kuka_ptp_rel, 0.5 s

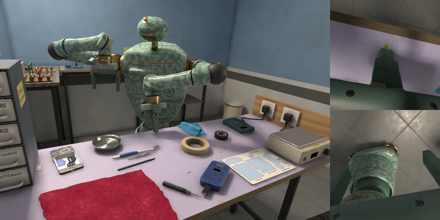R joints 128 50 -83 130 -109 122 -140, 411 -184 176, 0 -1 -100, 1 -100 1, 110. L joints 117 20 -106 120 -138 107 -78, 482 82 19, 27 18 -95, -58 81 -1, 0. Torso joints 142. Base. Camera 1306 235 419, -93 -13 -34, -16 99 5

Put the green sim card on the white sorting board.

L: PTP_REL {A1 -0.37, A2 0.01, A3 -0.33, A4 -0.05, A5 -0.38, A6 -0.30, A7 0.23}
